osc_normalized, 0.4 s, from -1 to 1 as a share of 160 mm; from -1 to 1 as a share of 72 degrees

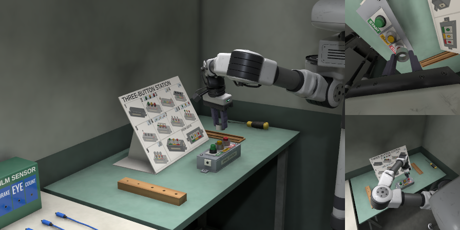R 612 19 138, -5 -17 -98, 95 -30 0, 34. Camera -208 1552 675, 54 -80 -28, -83 -56 -1

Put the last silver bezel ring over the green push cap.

[-0.089, 0.401, -0.012, -0.003, 0.002, 0.505, 0.73]
